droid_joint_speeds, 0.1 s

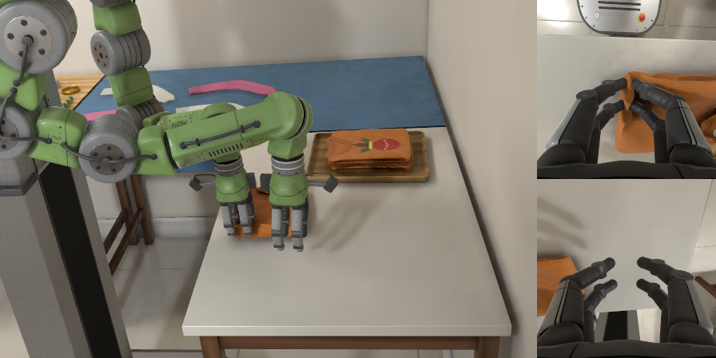R joints -12 -31 84 46 135 127 -117, 440 -117 868, -3 0 -100, -8 -100 0, 30, tips 18 -23 147, 18 23 146, -18 23 147, -18 -23 147. L joints -40 -13 10 112 124 138 77, 316 23 800, 6 4 -100, -1 100 4, 3, tips 18 13 146, 18 -6 147, -18 -8 147, -18 10 146. Torso joints 735. Base. Camera 569 -1146 1562, -14 87 -48, 99 10 -9

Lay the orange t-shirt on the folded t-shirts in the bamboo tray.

[-0.08, 0.04, -0.03, -0.01, 0.00, 0.00, 0.04, 0.76, 0.000, 0.000, 0.000, 0.000, 0.000, 0.000, 0.000, 0.000, 0.000, 0.000, 0.000, 0.000, 0.10, -0.06, -0.04, 0.10, 0.22, -0.16, 0.05, 1.00, 0.000, 0.000, 0.000, 0.000, 0.000, 0.000, 0.000, 0.000, 0.000, 0.000, 0.000, 0.000, 0.000, 0.000, 0.000, 0.00]
